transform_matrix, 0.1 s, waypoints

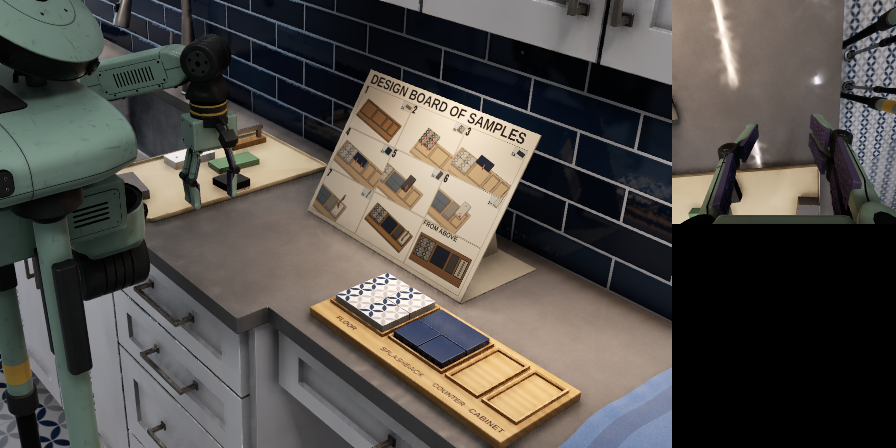R 474 76 1013, 0 -1 -100, -99 10 0, 64. Base. Camera -259 -1144 1681, 57 68 -46, 77 -63 3
matrix: -0.102 -0.995 0.001 0.474 -0.995 0.102 -0.006 0.076 0.006 -0.002 -1.000 1.013; gripper: 0.064
base: 0.000 0.000 0.000

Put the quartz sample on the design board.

matrix: -0.106 -0.994 0.000 0.470 -0.994 0.106 0.001 0.112 -0.001 0.000 -1.000 1.014
